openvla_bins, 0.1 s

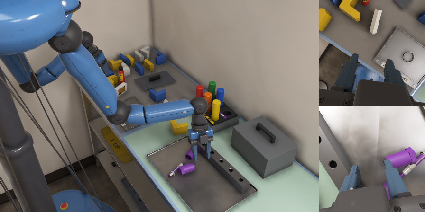R 177 209 1378, 9 94 34, -97 16 -16, 46. L -292 -180 1680, 21 56 80, 83 33 -44, 50. Base. Camera 1104, -3 -78 -62

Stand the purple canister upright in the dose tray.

123 130 128 124 159 153 124 128 128 128 128 128 128 134 128 128 128
